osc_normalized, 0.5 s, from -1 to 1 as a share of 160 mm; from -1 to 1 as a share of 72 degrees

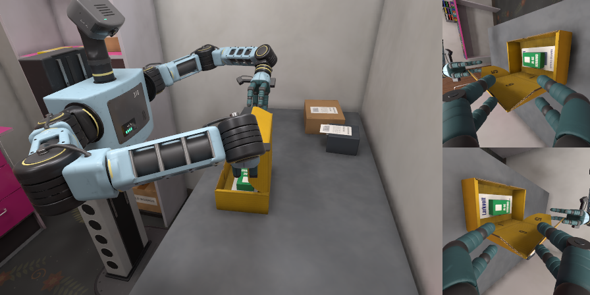R 520 -151 1007, -12 79 -60, -9 60 80, 58, tips 19 -37 131, 19 37 131, -19 37 131, -19 -37 131. L 508 138 1006, -5 -79 -61, 4 60 -80, 57, tips 19 37 131, 19 -36 131, -19 -37 131, -19 37 131. Base. Camera 621 -690 1342, -25 83 -50, 97 25 -7

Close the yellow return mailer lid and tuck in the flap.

[-0.019, 0.248, -0.008, 0.000, 0.000, 0.000, -0.03, 0.000, 0.000, 0.000, 0.000, 0.000, 0.000, 0.000, 0.000, 0.000, 0.000, 0.000, 0.000, 0.003, -0.241, -0.012, 0.000, 0.000, 0.000, -0.02, 0.000, 0.000, 0.000, 0.000, 0.000, 0.000, 0.000, 0.000, 0.000, 0.000, 0.000, 0.000, 0.000, 0.000, 0.000]
